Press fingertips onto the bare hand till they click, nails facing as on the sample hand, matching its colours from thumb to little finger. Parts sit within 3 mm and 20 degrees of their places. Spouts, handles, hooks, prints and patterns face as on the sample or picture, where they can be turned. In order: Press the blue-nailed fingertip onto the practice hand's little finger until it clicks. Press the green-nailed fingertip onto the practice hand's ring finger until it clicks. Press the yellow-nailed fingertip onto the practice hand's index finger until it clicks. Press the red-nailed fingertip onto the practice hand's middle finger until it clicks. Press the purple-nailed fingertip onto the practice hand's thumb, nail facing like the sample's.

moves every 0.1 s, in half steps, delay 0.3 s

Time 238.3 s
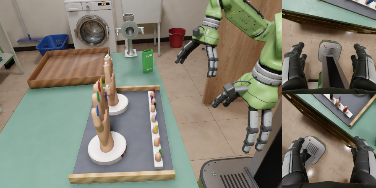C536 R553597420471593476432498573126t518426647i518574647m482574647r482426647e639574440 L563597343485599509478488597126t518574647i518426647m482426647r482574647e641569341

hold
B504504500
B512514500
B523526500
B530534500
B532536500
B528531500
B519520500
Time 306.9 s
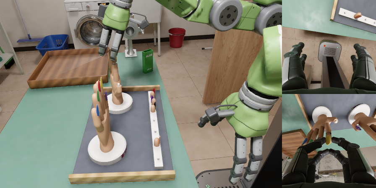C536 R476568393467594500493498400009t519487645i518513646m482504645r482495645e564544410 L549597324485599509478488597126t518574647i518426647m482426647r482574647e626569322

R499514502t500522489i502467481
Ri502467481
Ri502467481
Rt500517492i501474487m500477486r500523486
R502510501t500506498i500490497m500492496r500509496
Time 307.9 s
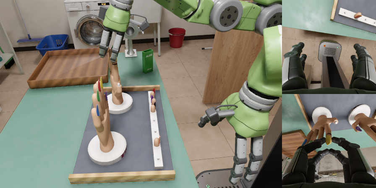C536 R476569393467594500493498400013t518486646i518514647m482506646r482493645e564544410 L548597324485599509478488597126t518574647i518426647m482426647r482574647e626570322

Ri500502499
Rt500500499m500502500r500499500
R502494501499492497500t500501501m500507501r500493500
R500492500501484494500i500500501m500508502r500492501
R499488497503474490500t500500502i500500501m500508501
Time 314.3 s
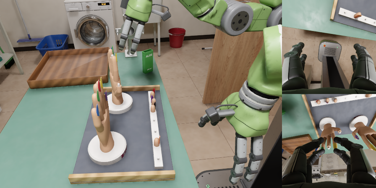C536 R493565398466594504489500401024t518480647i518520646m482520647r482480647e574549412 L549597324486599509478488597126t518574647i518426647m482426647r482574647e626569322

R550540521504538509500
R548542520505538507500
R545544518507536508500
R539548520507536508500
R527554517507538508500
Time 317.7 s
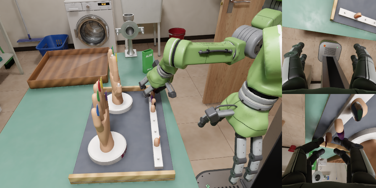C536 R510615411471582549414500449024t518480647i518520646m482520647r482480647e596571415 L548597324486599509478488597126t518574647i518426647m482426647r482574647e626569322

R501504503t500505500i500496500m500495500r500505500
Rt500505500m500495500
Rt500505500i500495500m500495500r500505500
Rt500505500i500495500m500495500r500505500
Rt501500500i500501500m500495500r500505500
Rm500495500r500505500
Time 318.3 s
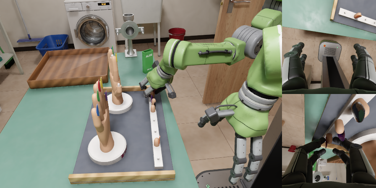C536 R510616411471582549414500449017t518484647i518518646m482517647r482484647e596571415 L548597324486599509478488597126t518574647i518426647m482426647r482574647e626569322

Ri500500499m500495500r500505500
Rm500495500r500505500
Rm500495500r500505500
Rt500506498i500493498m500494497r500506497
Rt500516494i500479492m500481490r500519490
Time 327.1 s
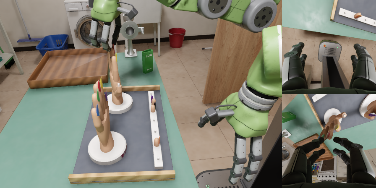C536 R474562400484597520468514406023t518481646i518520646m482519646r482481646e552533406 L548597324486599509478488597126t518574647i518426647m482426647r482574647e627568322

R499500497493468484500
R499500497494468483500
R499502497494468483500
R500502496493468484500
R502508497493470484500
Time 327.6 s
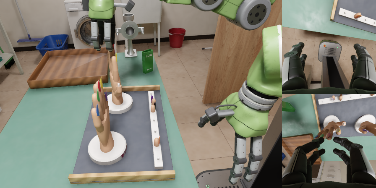C536 R473563399494599511498511401023t518481646i518520646m482519646r482481646e548527408 L548597324486599509478488597126t518574647i518426647m482426647r482574647e627568322

R503512499494470485500
R503512499495474488500
R502508497496482491500
R503504499498490495500
hold
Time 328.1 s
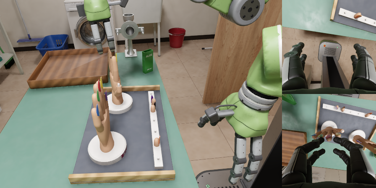C536 R473565398507600505527503404023t518481646i518520646m482519646r482481646e542522409 L548597324486599509478488597126t518574647i518426647m482426647r482574647e627568322

hold
R503498499
Rt500503500i500498500m500498500r500502500
R502500501500498500500t500505500i500496500m500496500r500504500
R502500501500496500500
Rt500505500i500496500m500496500r500504500
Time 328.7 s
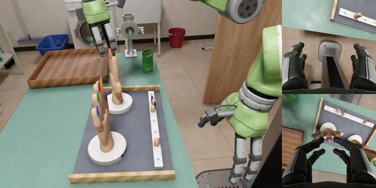C536 R473566398511599505536500407023t518481646i518520646m482519646r482481646e540521408 L548597324486599509478488597126t518574647i518426647m482426647r482574647e627568322

Rt500505500i500496500m500496500r500504500
Rt500505500i500496500m500496500
Rt500499500i500496500m500496500r500504500
Rt500499500i500501500m500496501r500504501
Rm500496501
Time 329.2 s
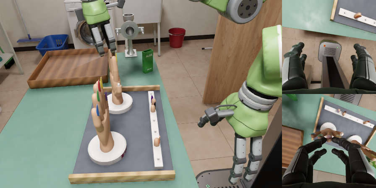C536 R473566398512599505538500407012t518487647i518515646m482514646r482486646e540522408 L548597324486599509478488597126t518574647i518426647m482426647r482574647e627568322

Rm500495500r500504500
Rm500494500r500506500
Rt500506497i500492497m500492496r500508496
Rt500516493i500478490m500480489r500520489
Rt500524488i500467482m500469479r500530480
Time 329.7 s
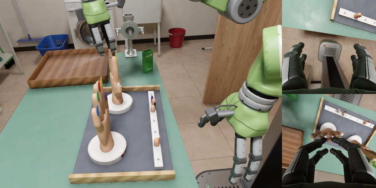C536 R473566398512599505537500407013t518487647i518515647m482509647r482491647e540522408 L548597324486599509478488597126t518574647i518426647m482426647r482574647e627568322

Rt500524487i500466481m500468478r500532479
R504502500i500467481m500469479r500531479
R505504498
R504508500
R504512500
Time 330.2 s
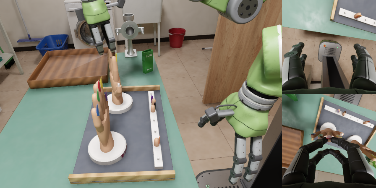C536 R473566398511599505537500407006t518490646i518512646m482505645r482495645e540522408 L548597324486599509478488597126t518574647i518426647m482426647r482574647e627568322

R504516500
R504520500
R503522499
R503522499498500499500
R503522499
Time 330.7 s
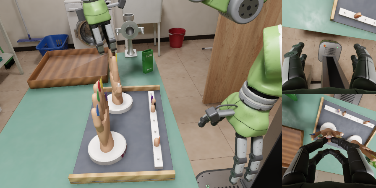C536 R474566398511599505537501407006t518490645i518512645m482505645r482495645e540522408 L549597324485599509478488597126t518574647i518426647m482426647r482574647e627568322

hold
hold
R504528500
R504532500
R504536500
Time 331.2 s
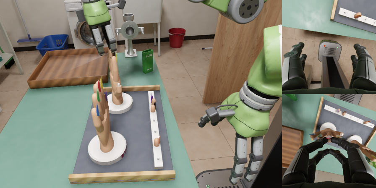C536 R474567398511599505537500407006t518491645i518512645m482505645r482495645e540522408 L549597324485599509478488597126t518574647i518426647m482426647r482574647e627568322

R502538501
R502534501
R504536500
hold
hold
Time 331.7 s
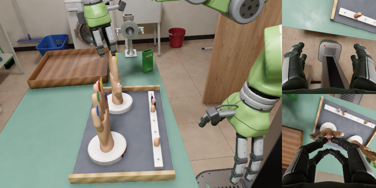C536 R474568398511599505538500407006t518490645i518512645m482505645r482495645e540524408 L549597324485599509478488597126t518574647i518426647m482426647r482574647e627568322

R503518499t500512495i500482493m500483491r500517491
R503502499t500500501i500499500m500499500r500501500
R502490501t500499500i500501500m500501500r500499500
R504480500t500499500i500501500m500501500r500499500
R504476500t500498499i500501499m500501499r500499499
R506478501t500496500i500503500m500504500r500496500
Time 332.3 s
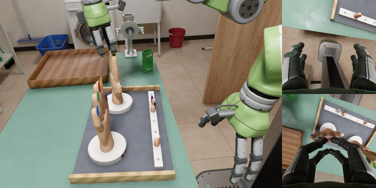C536 R474568398512599505538500407007t518489645i518513645m482505646r482494646e540523408 L548597324485599509478488597126t518574647i518426647m482426647r482574647e627568322

R508476502497502510500t500492501i500508501m500512500r500488500e511508504
R511472501495506518500i500506501m500512501r500488501
R520474502492512523500
R528476504490516526500
R537484503492516527500m500502500
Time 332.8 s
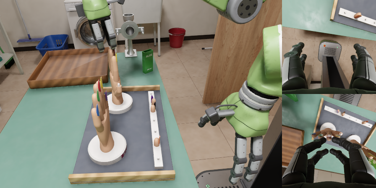C536 R474563398509600504537500407016t518485645i518516645m482511646r482489646e542520409 L548597324486599509478488597126t518574647i518426647m482426647r482574647e627568322

R545488502493518526500t500499500
R552492501495522522500m500501500r500499500
R555496501496526519500
R556508499499530511500
R553524500501532503500
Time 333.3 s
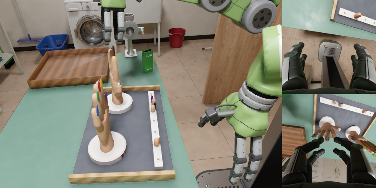C536 R481557398485599496524500403024t518480646i518520646m482520647r482480646e557531412 L548597324486599509478488597126t518574647i518426647m482426647r482574647e627568322

R550540500501534498500
R548552499499534497500e538550498 Le500498500
R547560499499536497500
R542560498501534498500
R535556499500534496500
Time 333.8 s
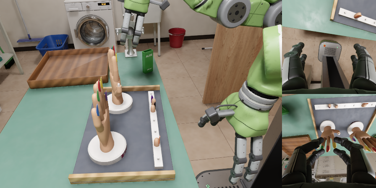C536 R494561399475597501498500400025t518480646i518520646m482520647r482479646e571544412 L548597324486599509478488597126t518574647i518426647m482426647r482574647e627568322

R530554500498534495500
R525552500496532491500
R522550501495530488500
R520548502493530484500
R519546504491528483500
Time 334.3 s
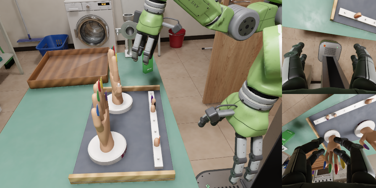C536 R504575399478597507467500406025t518480646i518520646m482520647r482479646e581554413 L548597324486599509478488597126t518574647i518426647m482426647r482574647e627568322

R514548503488528484500
R511554504488528484500
R507558504488528484500
R504562505487528486500
R501562507486526488500
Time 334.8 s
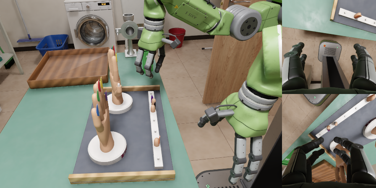C536 R509589399493600505443500418025t518480646i518520646m482520647r482479646e583554414 L548597324486599509478488597126t518574647i518426647m482426647r482574647e627568322

R501562507486522488500
R499550506489518491500
R500536504491512495500
R501518503
R503506499498502499500
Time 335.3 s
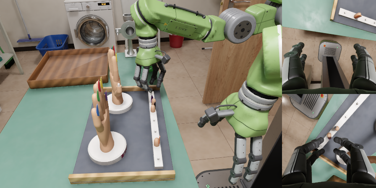C536 R509605400507600493425501434025t518480646i518520646m482520647r482479646e580557416 L548597324486599509478488597126t518574647i518426647m482426647r482574647e627568322

R503498499
hold
R502502501
R502514501
R502524501
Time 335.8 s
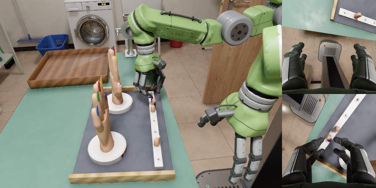C536 R509610400509599489421500438025t518480646i518520646m482520647r482479646e579559417 L548597324486599509478488597126t518574647i518426647m482426647r482574647e627568322

R502528501
R502524501
R503520499
R503514499
R503508499
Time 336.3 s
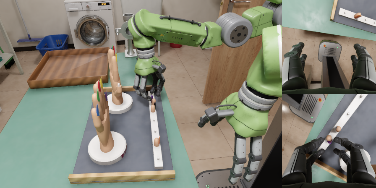C536 R509614400509599489421500438025t518480646i518520646m482520647r482479646e579561417 L548597324486599509478488597126t518574647i518426647m482426647r482574647e627568322

R502504501
hold
hold
hold
R501502498t500504500i500496500m500495500r500505500
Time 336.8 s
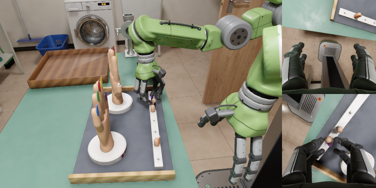C536 R509618400509599489421500438025t518480646i518520646m482520647r482479646e580563417 L548597324486599509478488597126t518574647i518426647m482426647r482574647e627568322

hold
Rt500504500m500495500
Rt500504500i500496500m500495500r500505500
Rt500504500m500495500r500505500
Rt500504500i500496500m500495500r500505500
Rt500499500i500501500m500495500r500505500
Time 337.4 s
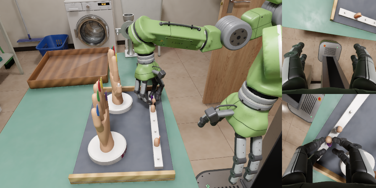C536 R509618400509599489421500438017t518484646i518517646m482515647r482484646e580563417 L548597324486599509478488597126t518574647i518426647m482426647r482574647e627568322

Rm500495500r500505500
Rm500495500r500505500
Rm500495500r500505500
Rt500505498i500494498m500494497r500506497
Rt500514494i500480492m500481489r500519490
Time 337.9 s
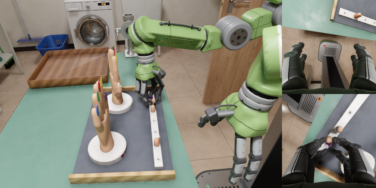C536 R509618400509599489421500438016t518485646i518516646m482508647r482491647e580563417 L548597324486599509478488597126t518574647i518426647m482426647r482574647e627568322

Rt500501501i500500501m500498500r500503500
Rt500507497i500489496m500486494r500513494
Rt500516493i500477489m500475486r500525486
R502486501t500523487i500467480m500465476r500534476
R503472499500496500500t500522488i500468481r500533477
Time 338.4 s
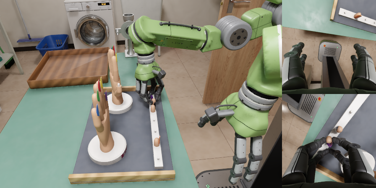C536 R509618400509599489421500438013t518486646i518515646m482506647r482494647e580563417 L548597324486599509478488597126t518574647i518426647m482426647r482574647e627568322

R499464497500488500500i500468482r500534478
R497466496500478500500r500533478
R494470494500470500500
R495476493500464500500
R494476490500462500500
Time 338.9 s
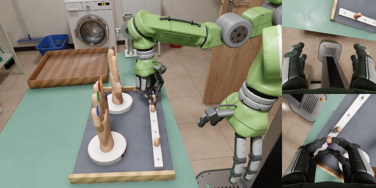C536 R509613400510599489425500434009t518488645i518513645m482504646r482495646e579561417 L548597324486599509478488597126t518574647i518426647m482426647r482574647e627568322

R494478490500462500500
R494480490500460500500
R496480491500460500500
R496480491500462500500
R494480490499462502500e488482493
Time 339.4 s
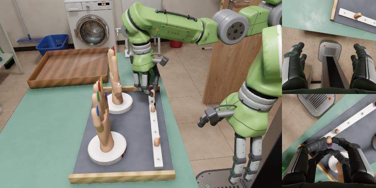C536 R507607398512599493450500413009t518488645i518513645m482504646r482495646e575557415 L548597324486599509478488597126t518574647i518426647m482426647r482574647e627568322

R495482488500462500500
R495480488500462500500
R497482489500462500500
R495480488499462502500
R497482489500462500500e491486491
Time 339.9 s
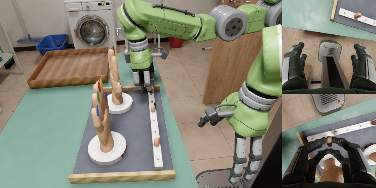C536 R505602395514599498484500401009t518488645i518513645m482504646r482495646e571553413 L548597324486599509478488597126t518574647i518426647m482426647r482574647e627568322

R497482489500462500500e490484490
R497482489500462500500
R498482487500462500500
R498480487500460500500e494484490 Le500502500
R498482487500460500500
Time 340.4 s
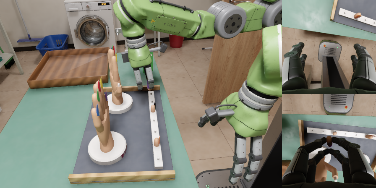C536 R504598392514599502518500402009t518488645i518513645m482504646r482495646e569550410 L548597324486599509478488597126t518574647i518426647m482426647r482574647e627568322

R497482489500462500500
R497482489500462500500
R499482490500462500500
R499482490499462502500
R497482489499462502500
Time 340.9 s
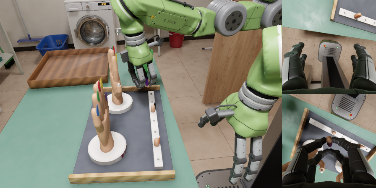C536 R503593389512599507551500414009t518488645i518513645m482504646r482495646e567547408 L548597324486599509478488597126t518574647i518426647m482426647r482574647e627568322

R499482490500462500500
R498482492500462500500
R498484492500462500500
R496484491500462500500
R498484492500462500500
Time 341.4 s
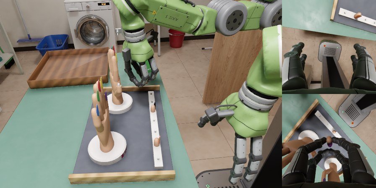C536 R502589386509599511578500437009t518488645i518513645m482504646r482495646e566546406 L548597324486599509478488597126t518574647i518426647m482426647r482574647e627568322

R497484494500462500500
R497484494500462500500
R497484494500460500500
R496486495500460500500
R494486494499462502500
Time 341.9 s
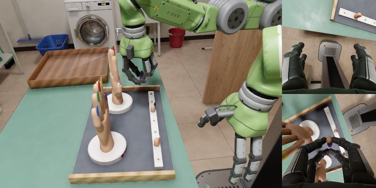C536 R500585384505599513595500468009t518488645i518513645m482504646r482495646e566544404 L548597324486599509478488597126t518574647i518426647m482426647r482574647e627568322

R493488496499462502500
R495488497500462500500
R494488499500462500500
R492488498500462500500
R491490500500462500500
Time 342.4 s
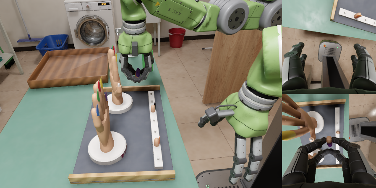C536 R498582383500599514600500503009t518488645i518513645m482504646r482495646e565544403 L548597324486599509478488597126t518574647i518426647m482426647r482574647e627568322

R491492500500462500500
R490492501499462502500
R490494501499462502500
R488494500500462500500
R486494501500466500500
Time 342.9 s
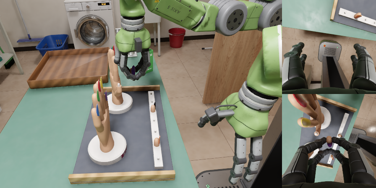C536 R495579382495599513593500536009t518488645i518513645m482504646r482495646e564545402 L548597324486599509478488597126t518574647i518426647m482426647r482574647e627568322

R483496502500470500500
R478500502500478500500
R477502501499486502500
R479504500499494502500
R484506500
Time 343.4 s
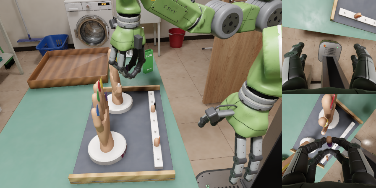C536 R491578382492599511578499563009t518488645i518513645m482504646r482495646e562547402 L548597324486599509478488597126t518574647i518426647m482426647r482574647e627568322

R490506501
R497504501
R502502501
hold
R502500501
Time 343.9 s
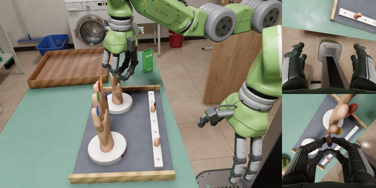C536 R486580382491599510575500566009t518488645i518513645m482504646r482495646e557549401 L548597324486599509478488597126t518574647i518426647m482426647r482574647e627568322

hold
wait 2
R500508500499500497500
R497516501498500495500
R497522501497500496500
R500520500e499510502
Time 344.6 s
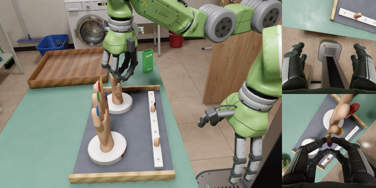C536 R486581382491599510575500566009t518488645i518513645m482504646r482495646e557549401 L548597324486599509478488597126t518574647i518426647m482426647r482574647e627568322

R502514501e503504502
R503508502e502500501
R503506502e502500501
R503508502e500502500
R502510501e500504500
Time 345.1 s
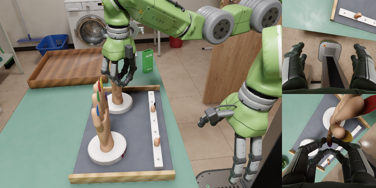C536 R485585382493599509575499566009t518488645i518513645m482504646r482495646e556551402 L548597324486599509478488597126t518574647i518426647m482426647r482574647e627568322

R502512501e500506500
R502514501e500508500
R503516499e500510500
Re500508500
R503514502
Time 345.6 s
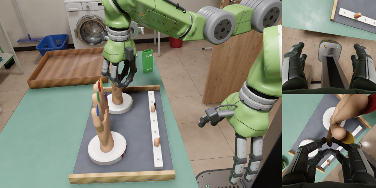C536 R485587382493599509575499566009t518488645i518514645m482504646r482495646e557551402 L549597324485599509478488597126t518574647i518426647m482426647r482574647e627568322

hold
hold
R503510502t500511496i500482493m500481491r500518491
R503506502t500499500i500499500m500499500r500501500
Ri500501500m500501500r500499500
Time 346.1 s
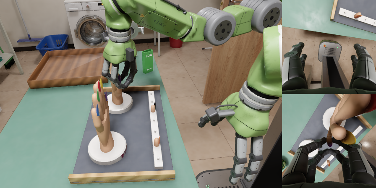C536 R485587382492599509575500566010t518488645i518514645m482505646r482495646e557552402 L549597324485599509478488597126t518574647i518426647m482426647r482574647e627568322

R502504501t500499499i500501500m500501499r500499499
R502500501t500499500i500501500m500501499r500499499
R503496502t500498500i500502500m500502500r500498500
Rt500497500i500503500m500503500r500497500
R503496502500498500500t500497500
R504496500500492500500i500501500m500503500r500497500
R504494500501486503500t500499501i500499500m500508500r500492500
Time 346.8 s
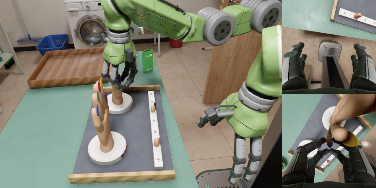C536 R485588382493599509575499566016t518485645i518517646m482508647r482492646e557552402 L548597324486599509478488597126t518574647i518426647m482426647r482574647e627568322

R503492502501480503500t500500501m500508500
R505492503503476504500
R507490504503474504500
R507490504503474504500
R504492505501478503500i500500501
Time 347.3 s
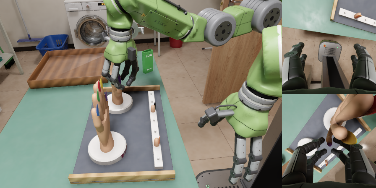C536 R485587382491599509569500573020t518482646i518518646m482515647r482485646e558553402 L548597324486599509478488597126t518574647i518426647m482426647r482574647e627568322

R505496503502484501500
R503496502500492500500
hold
hold
hold
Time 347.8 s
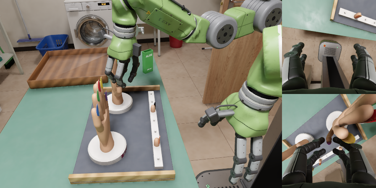C536 R486585383487599508552500585020t518482646i518518647m482518647r482482646e560555403 L548597324486599509478488597126t518574647i518426647m482426647r482574647e627568322

R502500501t500504500i500494500m500495500r500504500
R502502501498498499500
Rt500504501i500494500m500495500
Rt500504501i500499500m500495500r500504501
Rt500505500m500495500r500504500
Rt500500499m500495500r500505500
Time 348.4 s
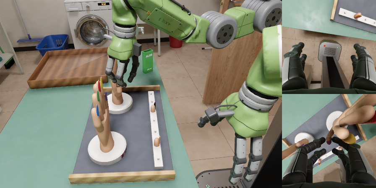C536 R486585383487599507551500586014t518485646i518515647m482515647r482485646e560555403 L548597324486599509478488597126t518574647i518426647m482426647r482574647e627568322

R502500501i500499499m500494500r500506500
Rm500495500r500505500
Rr500505500
Rt500509497i500486495m500488494r500512494
Rt500518492i500474487m500476485r500524486
